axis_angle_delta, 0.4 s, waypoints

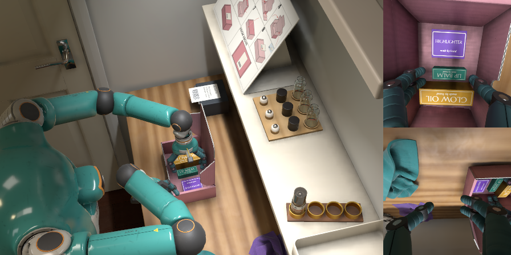R 385 -50 150, 50 -8 -86, 15 99 -1, 50, tips 0 -34 145, 12 34 146, -12 33 146. L 489 129 49, -1 -10 -100, -99 14 0, 83, tips 0 51 146, 12 -49 147, -12 -49 147. Base. Camera 218 -876 1595, 18 59 -79, 93 -36 -6

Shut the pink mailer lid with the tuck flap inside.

right position: -0.7 -0.7 0.3; rotation: 0.99 0.14 -0.06 6.8; gripper: 5.0; thumb: 0.0 0.0 0.1; index: 0.0 0.0 0.0; middle: 0.0 0.1 0.0
left position: -2.5 0.6 4.6; rotation: -0.98 0.20 0.00 2.8; gripper: 7.3; thumb: 0.0 -0.6 0.0; index: 0.0 0.4 0.0; middle: 0.0 0.4 0.0
base: 0.0 0.0 0.0
